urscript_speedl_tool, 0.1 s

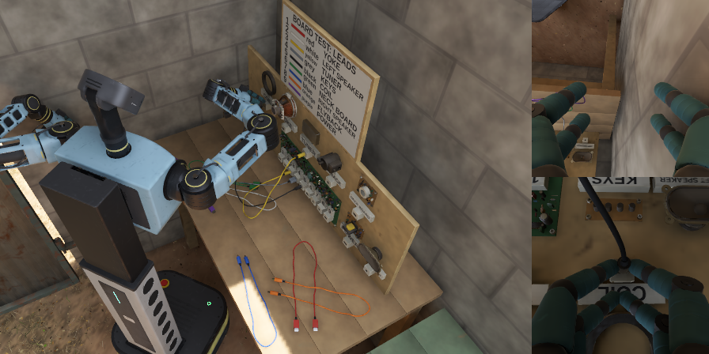R -27 1062 1319, 70 58 40, -50 0 87, 8, tips 19 -8 131, 19 15 131, -19 5 130, -19 -7 130. L -723 1121 1210, 38 88 28, -58 -1 81, 65, tips 19 40 131, 19 -41 131, -19 -41 131, -19 41 131. Base. Camera 1318, 0 75 66, 100 0 0

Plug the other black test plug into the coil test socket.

speedl(in_tool([0.000, -0.002, 0.003, 0.00, 0.00, 0.00]), a=5) # right
rq_move(255) # right
set_thumb([0.000, 0.000, 0.000]) # right
set_index([0.000, 0.000, 0.000]) # right
set_middle([0.000, 0.000, 0.000]) # right
set_ring([0.000, 0.000, 0.000]) # right
speedl(in_tool([0.000, 0.000, 0.000, 0.00, 0.00, 0.00]), a=5) # left
rq_move(106) # left
set_thumb([0.000, 0.000, 0.000]) # left
set_index([0.000, 0.000, 0.000]) # left
set_middle([0.000, 0.000, 0.000]) # left
set_ring([0.000, 0.000, 0.000]) # left
set_base([0.000, 0.000, 0.00])
